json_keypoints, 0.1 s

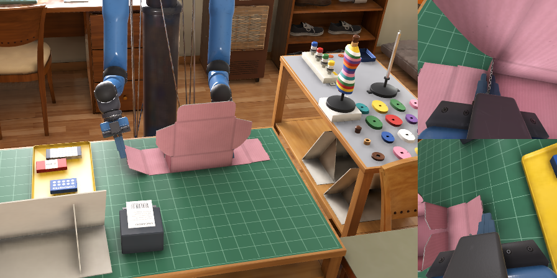R 646 -266 46, 61 17 -77, 1 -98 -21, 0. L 681 107 25, 65 2 -76, 3 -100 0, 6. Base. Camera 2184 -419 1190, -79 23 -57, 24 97 6
{"right": {"points": [572.7, -286.4, 138.3, 646.2, -255.9, 47.9, 646.3, -275.5, 43.6]}, "left": {"points": [603.2, 104.3, 115.8, 681.6, 93.6, 24.6, 680.8, 120.0, 24.7]}, "base": [0.0, 0.0, 0.000]}

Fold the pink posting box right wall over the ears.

{"right": {"points": [574.1, -291.2, 147.3, 647.3, -245.7, 63.2, 647.6, -264.3, 55.8]}, "left": {"points": [602.1, 103.1, 110.6, 681.0, 95.2, 20.0, 680.6, 115.2, 20.1]}, "base": [-0.2, 0.1, 0.000]}
